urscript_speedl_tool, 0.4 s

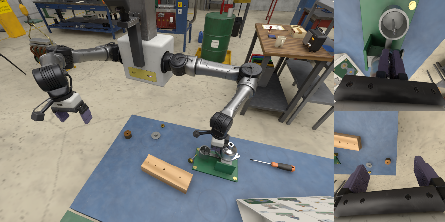R -363 426 418, 4 100 -6, -99 5 16, 94. L 224 656 430, 6 100 -1, 30 -1 95, 8. Base. Camera 787, -2 69 73, 100 2 0

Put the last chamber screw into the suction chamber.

speedl(in_tool([0.000, 0.000, 0.000, 0.00, 0.00, 0.00]), a=5) # right
rq_move(0) # right
speedl(in_tool([0.000, 0.000, 0.010, 0.00, 0.02, 0.00]), a=5) # left
rq_move(255) # left
set_base([0.000, 0.000, 0.000])
